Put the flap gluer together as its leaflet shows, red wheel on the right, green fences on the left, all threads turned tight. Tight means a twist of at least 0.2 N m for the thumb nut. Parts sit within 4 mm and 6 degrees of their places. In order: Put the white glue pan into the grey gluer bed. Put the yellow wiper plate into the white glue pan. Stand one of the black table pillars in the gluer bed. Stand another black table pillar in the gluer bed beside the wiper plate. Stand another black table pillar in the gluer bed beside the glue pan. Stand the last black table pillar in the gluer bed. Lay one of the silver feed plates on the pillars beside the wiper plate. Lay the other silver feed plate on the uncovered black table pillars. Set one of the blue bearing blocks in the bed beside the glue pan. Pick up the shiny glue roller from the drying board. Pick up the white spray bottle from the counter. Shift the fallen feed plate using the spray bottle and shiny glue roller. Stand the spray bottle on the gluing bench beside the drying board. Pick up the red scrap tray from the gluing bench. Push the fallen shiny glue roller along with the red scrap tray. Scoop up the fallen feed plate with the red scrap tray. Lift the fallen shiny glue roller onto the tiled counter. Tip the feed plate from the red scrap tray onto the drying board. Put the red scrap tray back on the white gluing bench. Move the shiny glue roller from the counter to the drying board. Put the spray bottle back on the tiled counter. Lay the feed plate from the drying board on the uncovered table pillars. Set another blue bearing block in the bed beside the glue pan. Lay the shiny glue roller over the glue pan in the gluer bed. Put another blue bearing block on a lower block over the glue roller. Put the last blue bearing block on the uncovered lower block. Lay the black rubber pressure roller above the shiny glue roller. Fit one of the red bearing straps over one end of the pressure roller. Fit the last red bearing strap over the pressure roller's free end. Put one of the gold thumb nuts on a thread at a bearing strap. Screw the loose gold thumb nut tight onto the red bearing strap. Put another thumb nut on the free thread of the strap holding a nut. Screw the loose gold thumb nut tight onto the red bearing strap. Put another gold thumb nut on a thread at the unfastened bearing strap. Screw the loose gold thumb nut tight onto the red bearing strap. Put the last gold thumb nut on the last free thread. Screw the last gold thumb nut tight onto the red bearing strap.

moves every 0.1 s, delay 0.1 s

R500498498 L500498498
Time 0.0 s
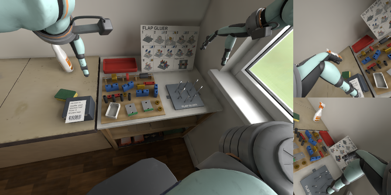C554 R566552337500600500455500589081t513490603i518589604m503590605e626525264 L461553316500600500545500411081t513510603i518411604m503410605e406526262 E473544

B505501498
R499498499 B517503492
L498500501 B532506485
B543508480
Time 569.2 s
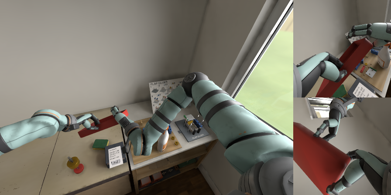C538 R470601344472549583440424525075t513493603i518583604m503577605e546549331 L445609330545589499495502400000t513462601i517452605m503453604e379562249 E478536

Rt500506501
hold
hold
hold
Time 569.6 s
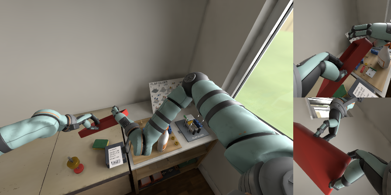C538 R470601344472549583440424525064t513501605i518578605m504577605e546549331 L445609330545589499495502400000t513462601i518452605m503453604e379562249 E478536

Re508508501
Re524527501
Re533543498
Re534548494
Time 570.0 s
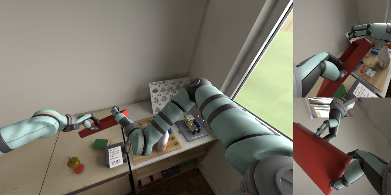C538 R470602344473549582440424525064t513501605i518578605m504577605e551555331 L445609330545589499495502400000t513462601i518452605m503453604e379562249 E478536

Re531549489
Re528550484
Re524551479
Re519552474
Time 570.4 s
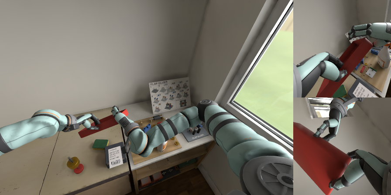C538 R470601344473550582440424526064t513501605i518578605m504577605e564576326 L445609330545589499495502400000t513462601i518452605m503453604e379562249 E478536

Re514551469
Re509551465
Re503550460
Re497548455
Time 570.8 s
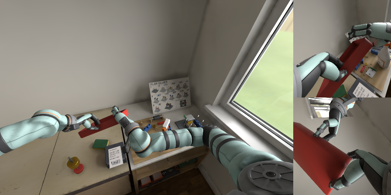C538 R470601344472550582440424525064t513501605i518578605m504577605e570599313 L445609330545589499495502400000t513462601i518452605m503453604e379562249 E478536

Re491544451
Re485540449
R500498499501500500500e479534448
R504497498e486521462
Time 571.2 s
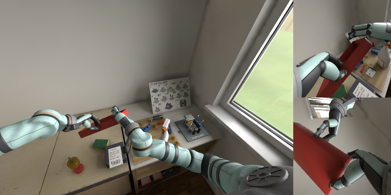C538 R470601344472550582440424525064t513501605i518578605m504577605e567619292 L445609330545589499495502400000t513462601i518452605m503453604e379562249 E478536

R509495497e499507484
R511494496501500500500
R513493496
R514493496 Lt501484492i499518491
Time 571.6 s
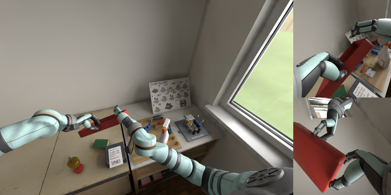C538 R473600343472549583440424525064t513501605i518578605m504577605e565624282 L445609330545589499495502400000t513462601i518452605m503453604e379562249 E478536

R514492495
R514492495
R515493496499500500500
R521494499497501500500 Li501519490
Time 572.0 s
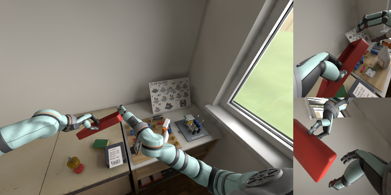C538 R479597342472549582440424525064t513501605i518578605m504577605e570624281 L445609330545589499495502400000t513462601i515452604m503454604e379562249 E478536

R527496503494502499500
R534498506491503499500 L501496499501497503500
R539499508488504499500e528489503 L501494498502493506500i499517491
R541500508487504499500e530486504 L502492497504490508500
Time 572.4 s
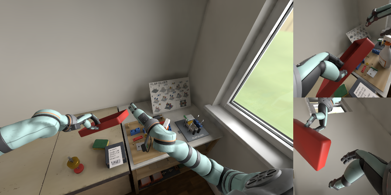C538 R492597343475558577440428535064t513501605i518578605m504577605e579621281 L445609330543590501498502400000t514462601i519453604m503453604e379562249 E478536

R542500509487504499500e531485502 L502491496505488509500
R542500509487504500500e531483500 L501490496504487509500i502519490
R543500508487504500500e533480499 L501490497504487509500
R544502505487505500500e535478495 L501490498504487510500
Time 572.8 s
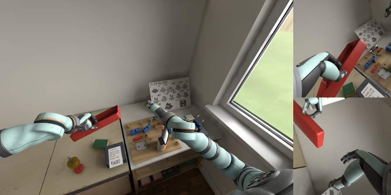C538 R511598347479573565442437552064t513501605i518578605m504577605e593614281 L445606330529595513515509402000t513462601i515452604m503454604e379561251 E478536

R545503502487506500500e535476490 L501490498503487510500
R546505497488506500500e534476482 L501491497502488510500
R545508492489506499500e532477475 L501491497502488511500
R543509488490506499500e528480471 L501491496502487511500
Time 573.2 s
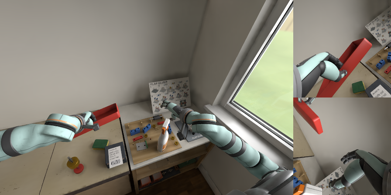C538 R531600347484584551447449568064t513501605i518578605m504577605e609604276 L444602329511597521532517407000t513462601i516452604m503453604e383559256 E478536

R541510484491506499500 L501491497501487511500
R540511482492506499500 L501492498500488510500e518488521
R540511482493507498500e520475463 L501492498500490509500t500485492i500518491
R540512481492507498500 L500495498500494506500
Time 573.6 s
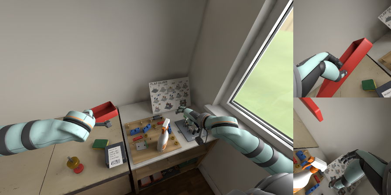C538 R550606340489591540453459578064t513501605i518578605m504577605e620594261 L444599329492597523546524414000t513462601i516452604m503453604e390555265 E478536

R540512481492507499500
R540511481492507500500
R540511481492506500500 Li498516492
R539512482493506499500
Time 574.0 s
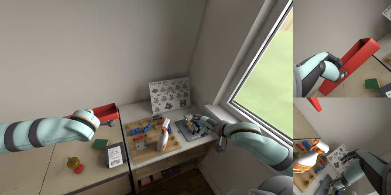C538 R568612332492595530462470587064t513501605i518578605m504577605e626583243 L444598329487597523548526416000t512462601i519453604m503452605e392554268 E478536

R537511483493506499500
R533509485493505500500 Lt502484493i497514493m501510495
R527507487495505500500e499488481
R519505490496504500500e496501485 Li496511494m500511494
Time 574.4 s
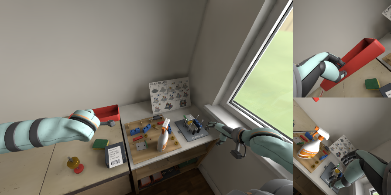C538 R584617325494598520469479593064t513501605i518578605m504577605e627573230 L444598329487597523548526416000t511463601i522455604m504451605e392554268 E478536

R513502493497502500500e496504491 Lt504483492i494509496m500512494
R506500495e498501495
R502499497e499501497 Lt507484492i496511494m501513493
Li497514493
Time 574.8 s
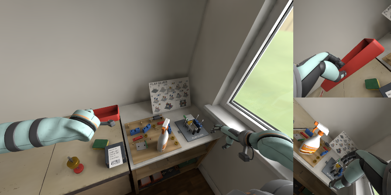C538 R589618322494598517471482594064t513501605i518578605m504577605e626573226 L444598329487597522548526416000t510462602i519454604m504451606e392553268 E478536

hold
Lt507484492i499515492
hold
R498498499 L499498498
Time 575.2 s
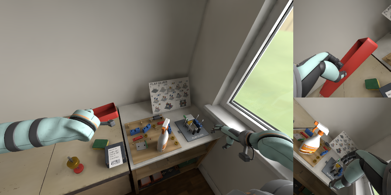C538 R589618322495598517471482594064t513501605i518578605m504577605e626574225 L444598329487597523548526416000t511463602i519454604m503452605e392553268 E478536

R497498499 L498499497i496513493m501510494
L497499498i495511494
R498498498
Lt507483492i498514493m499511493
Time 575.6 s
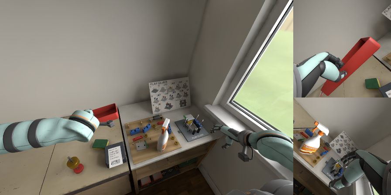C538 R589618322495598517471482594064t513501605i518578605m504577605e626574226 L443599329487597522548526416000t511463602i519454604m505452605e392554268 E478536

hold
L500498498
B505494494
B513483483
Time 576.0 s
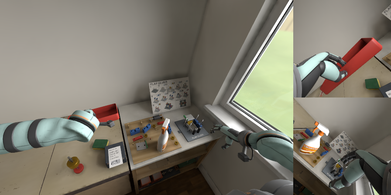C538 R588618322495598517471482594064t513501605i518578605m504577605e626574226 L443599329487597523548526416000t513464602i524455603m502452605e392554268 E478536

Lt507482491m502510494 B522471472
B528462463
B531458459
Li493514493 B531458460
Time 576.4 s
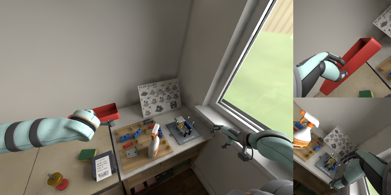C538 R589618323495598517471482594064t513501605i518578605m504577605e626574226 L444599330488597523548526416000t514464602i524455604m502452605e391554265 E478536

B527464466
B520474475
B510487486
hold
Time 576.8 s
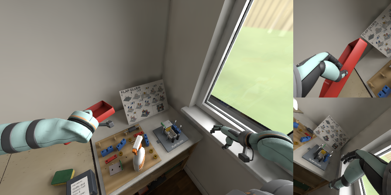C538 R587619320494598516472483594064t513501605i518578605m504577605e623574221 L442599327487597522548526416000t516463602i514453604m502456603e389553263 E478536

R496495494 Lt502481491i503518492m502505498
Lt498482492
Li503519491
Lt495482491i501520490m500503499
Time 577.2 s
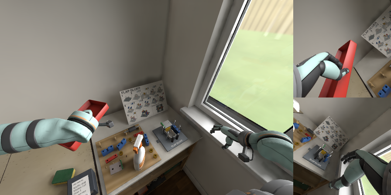C538 R589618323495598517471482594064t513501605i518578605m504577605e627574227 L443598329488597523548526416000t520462602i515453604m504459602e393554269 E478536

hold
hold
Lt494481490
hold
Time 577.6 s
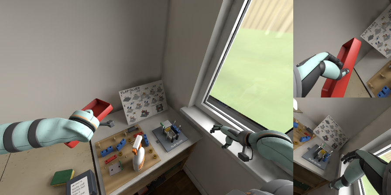C538 R588619322495598517471482594064t513501605i518578605m504577605e625574225 L443599329487597522548526416000t520462602i517453605m504458603e391554267 E478536

Lt493481490
R500501500 L500500500
R500505500e501500502 L501505500t492481490e500510501
R500510500e502502502 L500511500e498520501
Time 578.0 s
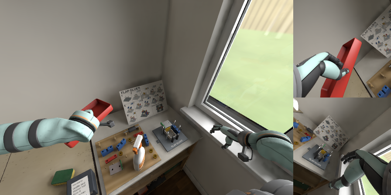C538 R589619322495598517471482594064t513501605i518578605m504577605e626574226 L443599329487597523548526416000t520462602i517453605m504458603e392554268 E478536

R499516499e501507502 L499516499t491481489m500504498e498525503
R499520499e500511502 L498520499500500500500e498528503
R499522499e499514502 L498522499t490482489e498529503
R499521498e499514501 L499521499e498527504
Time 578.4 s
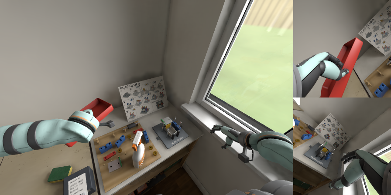C539 R590619320495598517471482594064t513501605i518578605m504577605e627569224 L444600326488597522548525416000t519462602i517453605m503457603e392556266 E478536

R500519498500500500500e498514501 L500519498e498525505
R500517499e498513502 L500518498e498523505
R499518499500500500500e498513502 L500518499e498523505
R499517498e498512501 L499517499t492481490i499519490m501508496e498522506
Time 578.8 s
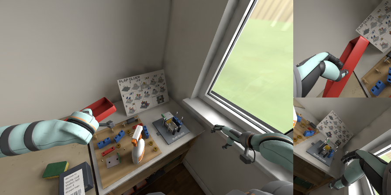C541 R591619316495599516472483594064t513501605i518578605m504577605e628565220 L446600323488597522548525416000t516463602i517453605m503455604e393558264 E478536

R500517498e497512501 L499517498500500500500e498522506
R499517499500500500500e497512502 L499517499e498521507
R499519499e497513502 L500519499e498522507
R500518499e497513502 L500519498e498522507
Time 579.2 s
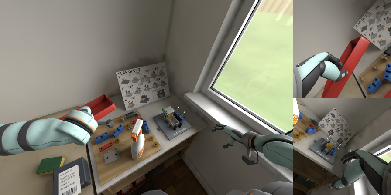C543 R593617311495599516472483594064t513501605i518578605m504577605e629560216 L448598318488597522548525416000t516463602i517453605m502455604e394557262 E478536

R500517499e496511501 L500516499e498519507
R500517498e496511502 L500516499t492481490e498518508
R500517498e496511501 L500517498e498518509
R499517499e495513501 L499516498e498517509
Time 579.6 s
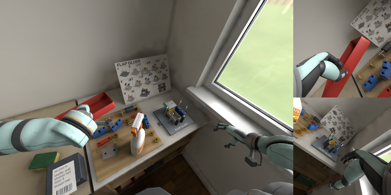C545 R595616306495599516472483594064t513501605i518578605m504577605e629555211 L450597313488597522547525416000t515463602i517453605m502455605e395556261 E478536

R499517499e494517499 L499517499e498515510
R500517499e492520498 L499517499t491481490e498512511
R500516498e491518497 L500514498e498508512
R500510498e492512498 L500509498e499502512
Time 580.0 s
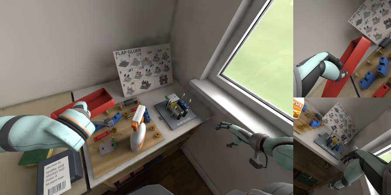C548 R598612300495599516472483595064t513501605i518578605m504577605e628550204 L452593307488597522547525415000t514463602i517453605m502455605e396551259 E478536

R500504498501500500500e495508498 L500503498501500501500e500495508
L500498498e501492503
Lm502511494
hold
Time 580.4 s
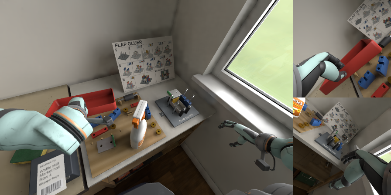C549 R599609296495598517472482595064t513501605i518578605m504577605e626547199 L454589304487597523547526416000t508463602i517455604m502452606e397544260 E478536

Lt502482492i499515492m502514492
Lt509484494i499510495m501515492
L499499501t516485494i500501500m500511494
L498500504500499500500t516488496i500498502m499510496
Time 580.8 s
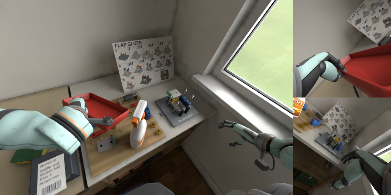C549 R599609296495598517472482594064t513501605i518578605m504577605e626547200 L454589304487597523547526415000t498458598i517468598m506453605e397544260 E478536

L496501510500498499500t515490497i500498502
L494501517501497499500
L492502523501496500500t514491498
L490503528501495500500t514491498
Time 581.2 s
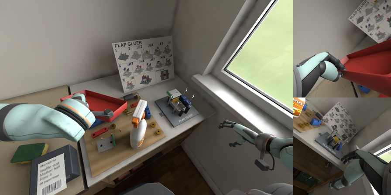C549 R599609296495598517472482594064t513501605i518578605m504577605e626547200 L452590311487597522550526417000t500458599i517464601m505452607e397546260 E478536

L489503531500495500500i500501499m499510495
L489503532500495500500
L489503532501495500500
L489503533502495500500
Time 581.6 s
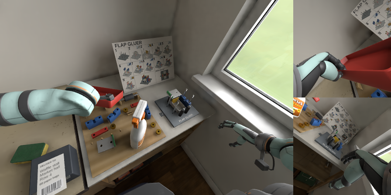C549 R599609296495598517472482595064t513501605i518578605m504577605e626547200 L447592325485597520556525421000t500458600i517463601m505452607e400549262 E478536

L489503533501495500500t514491498
L489503532501495499500
L490503530501495499500
L491502526501496500500
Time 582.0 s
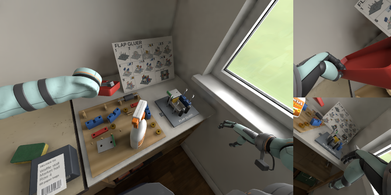C549 R599609296495598517472482595064t513501605i518578605m504577605e626547199 L442594340484597519563525426000t500458600i517463601m505452607e405552266 E478536

L493501520502497500500
L495500514502498500500
L497499508
hold
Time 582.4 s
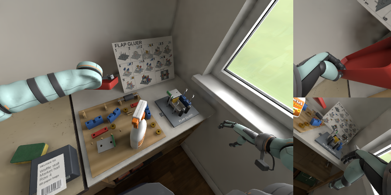C549 R599609296495598517472482595064t513501605i518578605m504577605e626547199 L440596349483597519566525429000t500458600i517463602m505452607e410553269 E478536

hold
hold
hold
hold
L500498500
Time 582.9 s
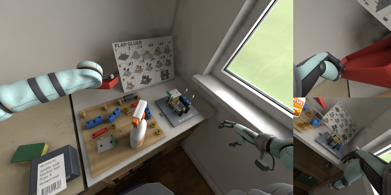C549 R599609296495598517472482595064t513501605i518578605m504577605e626547199 L440596349483597519566525429000t500458600i517463602m505452607e411554269 E478536

hold
hold
L500498498
hold
L499500499500498500500
